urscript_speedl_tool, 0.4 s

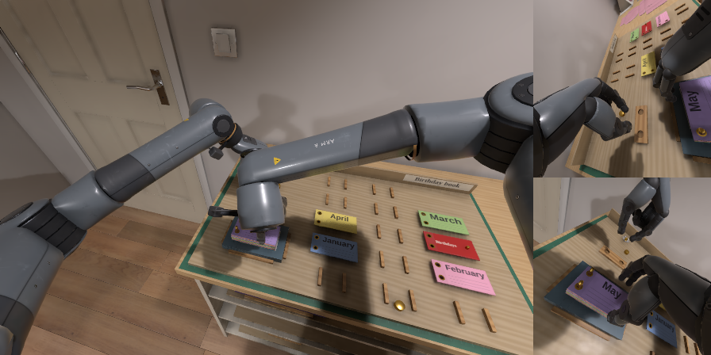R 0 482 334, -1 100 -2, 26 2 97, 64, tips 17 6 123, 27 87 125, 6 87 124, -13 40 66. L -26 436 471, 0 100 0, -97 0 -25, 7, tips 17 -29 123, 25 -63 125, 6 -44 75, -13 -40 67. Base. Camera 558, 0 68 73, 100 0 0

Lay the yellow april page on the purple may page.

speedl(in_tool([-0.206, 0.114, -0.006, -0.01, -0.02, -0.02]), a=5) # right
rq_move(84) # right
set_thumb([0.000, 0.000, 0.000]) # right
set_index([0.000, 0.000, 0.000]) # right
set_middle([0.000, 0.000, 0.000]) # right
set_ring([0.000, 0.000, 0.000]) # right
speedl(in_tool([0.000, 0.000, 0.000, 0.00, 0.00, 0.00]), a=5) # left
rq_move(235) # left
set_thumb([0.000, 0.000, 0.000]) # left
set_index([0.000, 0.000, 0.000]) # left
set_middle([0.000, 0.000, 0.000]) # left
set_ring([0.000, 0.000, 0.000]) # left
set_base([0.000, 0.000, 0.000])
